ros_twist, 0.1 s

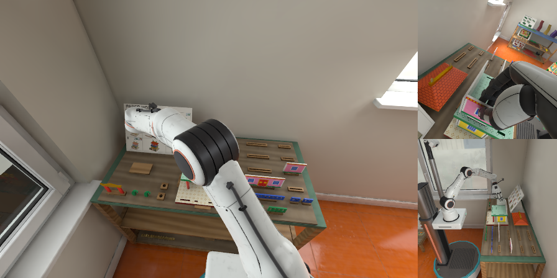R 599 335 979, 27 -4 -96, 4 -100 6, 1, tips 22 54 176, 33 76 178, 9 75 177, -14 61 80, -31 60 72. Base. Camera 23 168 1615, 71 8 -70, 11 -99 0

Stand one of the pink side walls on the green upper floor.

twist: {linear: {x: 0.003, y: -0.001, z: -0.026}, angular: {x: 0.00, y: 0.00, z: 0.00}}
gripper: {position: 0.000}
thumb: {thumb_x: 0.000, thumb_y: 0.000, thumb_z: 0.000}
index: {index_x: 0.000, index_y: 0.000, index_z: 0.000}
middle: {middle_x: 0.000, middle_y: 0.000, middle_z: 0.000}
ring: {ring_x: 0.000, ring_y: 0.000, ring_z: 0.000}
little: {little_x: 0.000, little_y: 0.000, little_z: 0.000}
cmd_vel: {linear: {x: 0.000, y: 0.000}, angular: {z: 0.00}}
